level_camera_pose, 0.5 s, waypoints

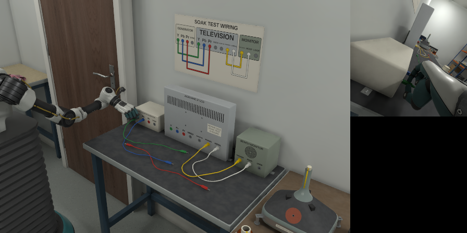R -228 883 1732, 42 90 -4, 70 -36 -61, 0, tips 17 35 106, 19 56 109, 7 46 62, -10 43 56, -22 41 51. Base. Camera 1703, 0 44 90, 100 0 0
R443721683542590496570464439000t500500500i500500500m500500500r500500500l500500500 B500500500

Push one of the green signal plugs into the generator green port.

R445721685553583487564449443000t504523485i505477481r500501498
